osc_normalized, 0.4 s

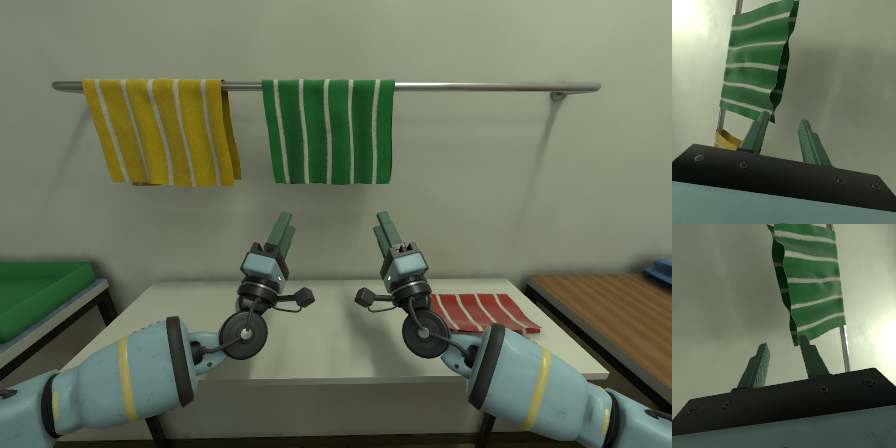R 728 -90 219, 77 26 58, -61 0 80, 42. L 726 97 219, 78 -25 58, 60 1 -80, 42. Base. Head 0 22. Camera 246 0 415, 93 0 -37, 0 -100 0

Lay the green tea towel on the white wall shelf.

[0.041, 0.023, 0.076, 0.011, -0.179, 0.005, 0.24, 0.045, 0.019, 0.080, 0.002, -0.180, -0.015, 0.19, 0.000, 0.000, 0.000, 0.000, 0.000]
